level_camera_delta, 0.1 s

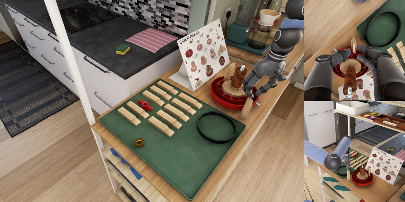R 447 562 636, -5 100 5, -100 -5 -8, 18, tips 0 -21 176, 15 19 178, -15 20 178. Base. Camera 736, -1 69 72, 100 1 0

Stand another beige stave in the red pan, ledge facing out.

R497505499494505494501t500500500i500500500m500500499 B500500500
